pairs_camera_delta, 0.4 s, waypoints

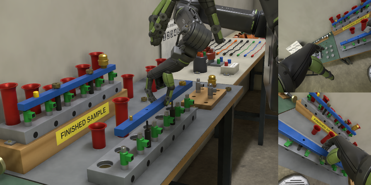R 63 25 1120, 2 95 30, -88 -12 46, 21, tips 15 29 124, 24 65 126, 6 65 126, -10 42 56, -22 42 51. L 93 -105 719, 4 95 31, 97 3 -24, 96, tips 15 12 123, 21 -106 124, 4 -106 125, -13 -107 122, -28 -104 102. Base. Camera 519, -4 -95 -30

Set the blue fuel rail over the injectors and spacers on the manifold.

R: position x=+0 y=+2 z=+2 grip=-15 thumb thumb_x=+2 thumb_y=+22 thumb_z=-8 index index_x=-2 index_y=-12 index_z=-3 middle middle_x=-1 middle_y=-12 middle_z=-5 ring ring_x=+0 ring_y=+0 ring_z=+0 little little_x=+0 little_y=+0 little_z=+0 | L: position x=+0 y=+0 z=+0 | base forward=+0 left=+0 turn_left=+0.0
